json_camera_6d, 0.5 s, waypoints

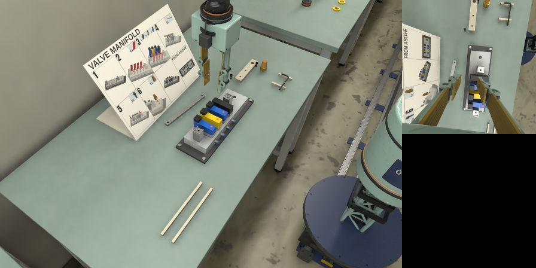R 42 -176 1036, 0 62 78, 80 47 -37, 52. Camera 1733, 0 -63 -78
{"arm": {"position": [0.042, -0.176, 1.036], "rotation": [0.595, -0.627, 0.502, 0.803, 0.465, -0.371], "gripper": 0.052}}

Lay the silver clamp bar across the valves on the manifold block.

{"arm": {"position": [-0.020, -0.172, 1.123], "rotation": [0.668, -0.578, 0.468, 0.744, 0.521, -0.419], "gripper": 0.028}}
